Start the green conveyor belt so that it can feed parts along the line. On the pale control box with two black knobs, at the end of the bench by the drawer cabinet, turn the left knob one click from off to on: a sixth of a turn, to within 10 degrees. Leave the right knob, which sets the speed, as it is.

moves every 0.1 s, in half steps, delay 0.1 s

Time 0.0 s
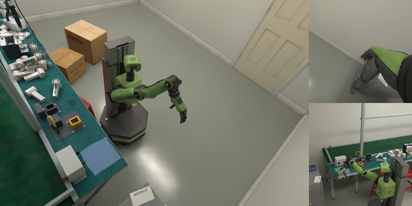C550 R570719416500600500565500424096t515488623i521606624m504606625r487607622e511725458

hold
R500498500
R500492500e500494500
R500486500e501488498
R500480500e501480498
R500474500e500472500
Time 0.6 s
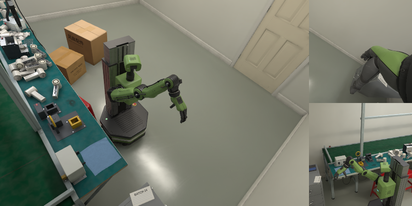C550 R570718416500600500565500424096t515488623i521606624m504606625r487607622e511724458

R500466500e500466500
R500460500e499458502
R502454501e496450507
R502448501e492442509
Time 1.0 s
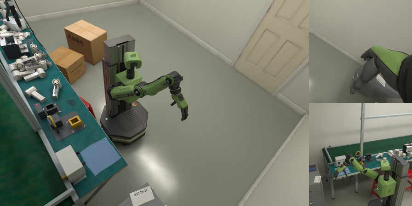C550 R569711416500600500565500424096t515488623i521606624m504606625r487607622e511717458

R502442501e491440511
R501446498e494446506
R501450498e499452502
R501452498e500454500
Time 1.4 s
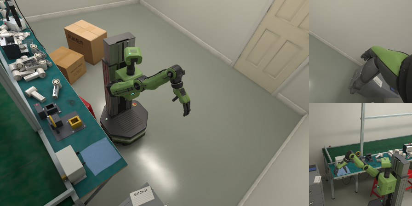C550 R569700416500600499564499424096t515488623i521606624m504606625r487607622e510705460

R503454499e500456500
R503450499e499454502
R503452499e499454502
R500452500e499454502
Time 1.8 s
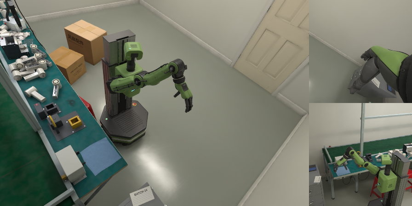C550 R569690416500600499564499424096t515488623i521606624m504606625r487607622e510695460

R500452500e500454500
R501450498e499454502
R501450498e499454502
R503450499e499452502
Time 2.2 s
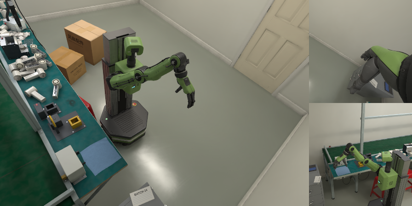C550 R569680416500600499564499424096t515488623i521606624m504606625r487607622e510685460

R503450499e499452502
R503454499e500456500
R500454500e500456500
R501452498e499454502
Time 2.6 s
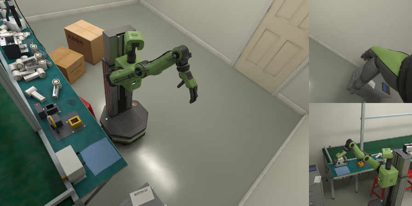C550 R569670416501600499564499424096t515488623i521606624m504606625r487607622e510675460

R501448498e499452502
R500448500e499452502
R502450501e499454502
R503452499e499454502
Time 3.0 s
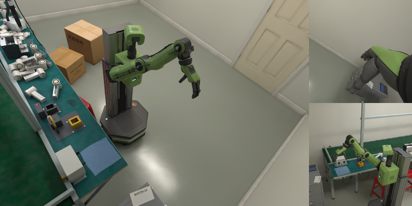C550 R569660416501600499564499424096t515488623i521606624m504606625r487607622e510664460

R503452499e500454500
R501452498e500454500
R501454498e501456498
R501452498e500454500
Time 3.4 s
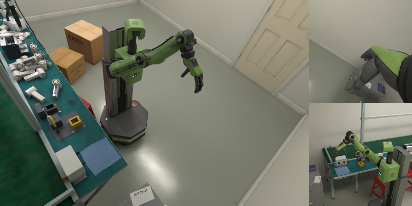C550 R569650416500600499564499424096t515488623i521606624m504606625r487607622e510655460

R503450499e499452502
R502450501e499452502
R502452501e500456500
R501452498e500456500
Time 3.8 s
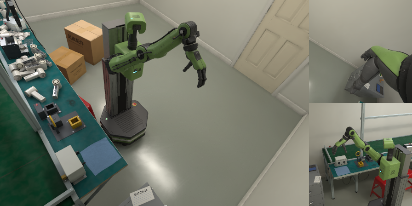C550 R569640416500600499564499424096t515488623i521606624m504606625r487607622e510645460

R501452498e499454502
R501450498e499454502
R502452501e500454500
R502456501e502458497
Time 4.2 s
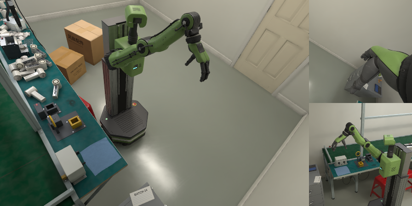C550 R569630416500600499564499424096t515488623i521606624m504606625r487607622e510635460

R503462499e508468491
R501468498e509476489
R500476500e504480493
R500482500e501484498
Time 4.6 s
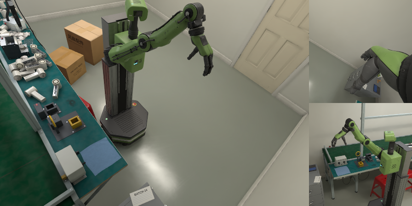C550 R570622416500600500565500424096t515488623i521606624m504606625r487607622e511627458

R499488502
hold
hold
hold
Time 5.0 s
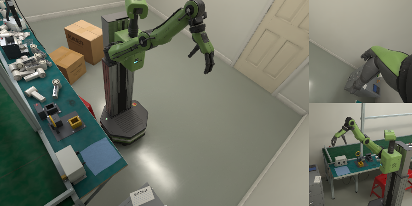C550 R570619416500600500565500424096t515488623i521606624m504606625r487607622e511625458

hold
R500496500e501496498
R500486500e501488498
R500474500e500476500
R500464500e500464500
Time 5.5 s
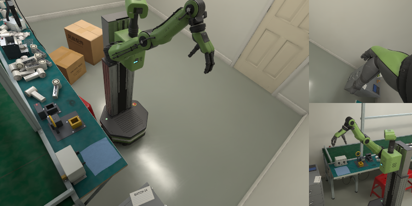C550 R570618416500600500565500424096t515488623i521606624m504606625r487607622e511624458

R500454500e494450506
R500444500e490438512
R500442500e491438511
R500446500e494446506
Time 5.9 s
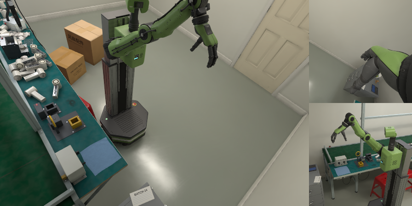C550 R569609416500600500565500424096t515488623i521606624m504606625r487607622e510614459

R503452499e499454502
R503452499e499454502
R503452499e500454500
R500452500e500456500
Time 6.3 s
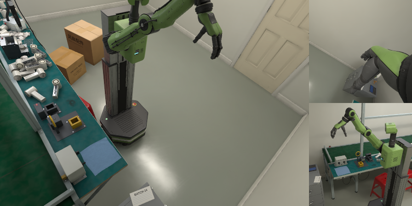C550 R569598416500600499564499424096t515488623i521606624m504606625r487607622e510603460

R500452500e499454502
R501452498e500454500
R503452499e500454500
R503450499e499452502
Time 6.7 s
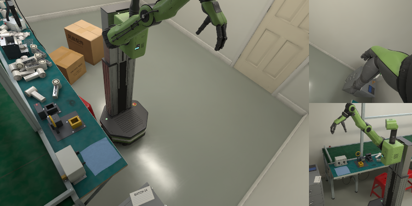C550 R569588416500600499564499424096t515488623i521606624m504606625r487607622e510593460

R502450501e498452503
R500450500e499454502
R501454498e501456498
R501460498e507466493
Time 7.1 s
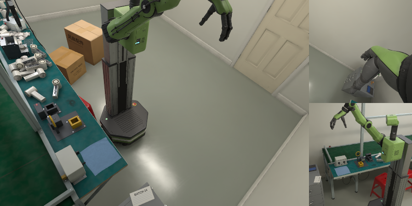C550 R569578416500600499564499424096t515488623i521606624m504606625r487607622e510583460

R501472498e510480488
R503484499e507490493
hold
R499498502
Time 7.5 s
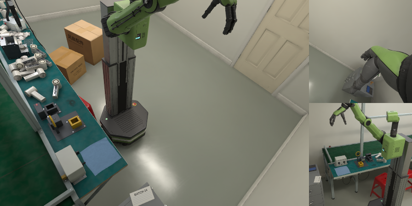C550 R570572416500600500565500424096t515488623i521606624m504606625r487607622e511578458

hold
hold
hold
Rm500499500
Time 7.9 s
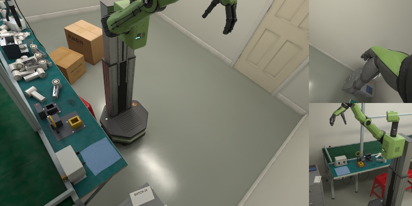C550 R570572416500600500565500424096t515488623i521606624m504606625r487607622e511578458

Ri498500500m500488501r500494501
Ri496500500m500457488r500467498
Ri495500500m502443464r502439474
Rm502459455r502447453
Ri498500500m502483468r504474452
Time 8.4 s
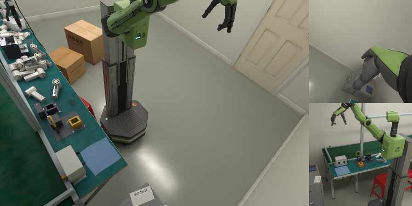C550 R570572416500600500565500424080t515488623i517606624m504561610r486567616e511578458

Rr501494475
Rm500498493
Rr500500495
R498508492502500501500t500507501i500493501m500500497
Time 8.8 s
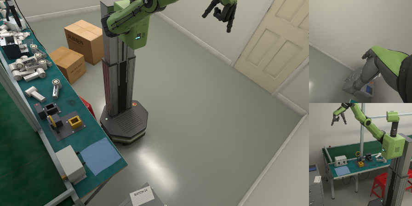C550 R570572416500600500565500424072t515488623i515605624m506544577r490540570e511578458

R494528472504498505500t500512502i500489502
R489550450506496509500t500513501i500487501
R485570434509494513500t500512500i500487500
R479582425512494515500t500510500i500489500
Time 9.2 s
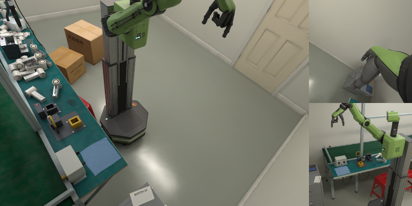C550 R568577411497600502566504425055t515499625i515594626m506543574r490540566e512581454

R476586426512494515500t500511500i500488500
R474584432510494514500t500512500i500488500
R472586435509494513500t500510500i500488500
R471586437510494511500t500509500i500489500
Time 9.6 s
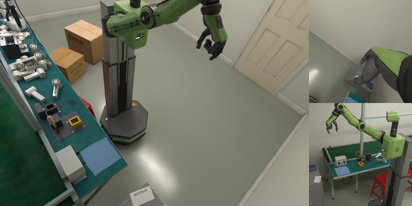C550 R563595396486598510568517429033t515513625i515578626m506543574r490540566e511590444

R468590438510494511500t500509500i500495500
R466590441508494510500t500502499i500495499
R464592444508496510500t501514496i502483495m500500498r500500498
R462592448508496510500t500502500i500498500m501500500r500500501
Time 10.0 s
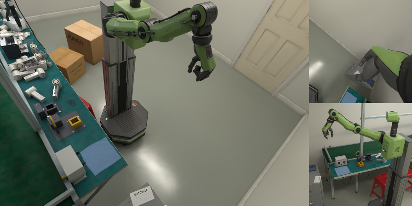C550 R556614383478596516569527433018t515523625i516568625m506543574r490540566e509602434

R460592451505494510500t501512498i501491498m500500499r500500499
R459592453504494509500t499496501i498508502m500500501r500500501
R457596456504496509500t499496501
R455596460504496509500
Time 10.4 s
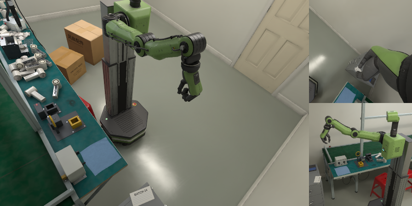C550 R547633373470593519569535437005t516532623i516560624m506543573r490540565e507615427

R452596463504496509500
R450594464501496510500i500501500
R448594467501496510500
R447594471501496510500
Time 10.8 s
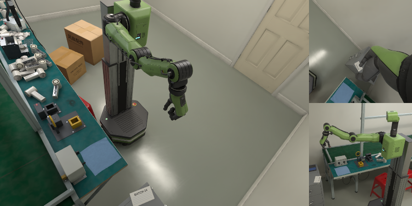C550 R537653364463591520568541440014t515526624i515567625m506543574r490540566e502630422

R445594475500498512500
R441596477498496511500
R440594479498496511500
R439592481495496511500
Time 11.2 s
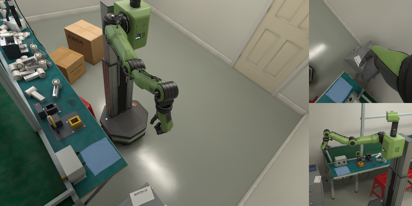C550 R525673358455587519566547441015t515526624i515567625m506543574r490540566e496645419

R439592485495496511500
R436592488495496511500
R436590488494496513500
R434590489493494512500
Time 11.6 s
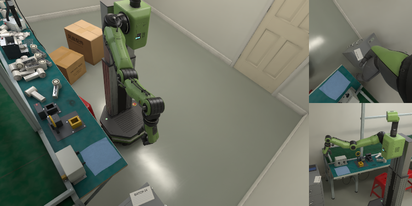C550 R512693354448584515564550442015t515526624i515567625m506543574r490540566e488661420

R432590492493494512500
R430590494491494514500
R429588496491492514500
R428588497491492514500
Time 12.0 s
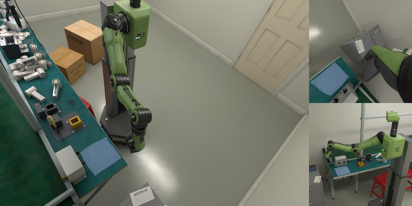C550 R497712352440579508561553442015t515526624i515567625m506543574r490540566e479675423

R427586499490492512500
R428586502488492511500
R428584502488490511500
R427584504488488511500
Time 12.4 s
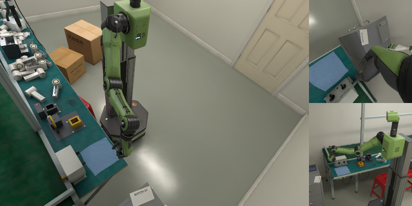C550 R482730351432573499560554441015t515526624i515567625m506543574r490540566e467686428

R425586507488488511500
R424586509486488510500
R423584510486488508500
R429576512487488506500
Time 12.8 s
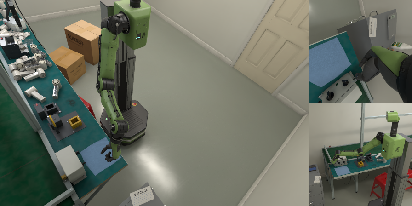C550 R465748352427567487560554442015t515526624i515567625m506543574r490540566e455695436

R438568513490488505500
R448556512491488504500
R457544513493490503500
R469530509494494501500
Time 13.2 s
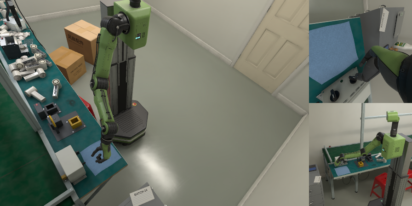C550 R452763354426562475563552442015t515526624i515567625m506543574r490540566e445700443

R485514505
hold
hold
R500500500
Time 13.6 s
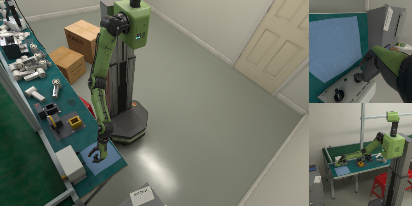C550 R448767355426561472564551443015t515526624i515567625m506543574r490540566e442701445

hold
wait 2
R491496492499500502500
R483494482
R475496475498502503500
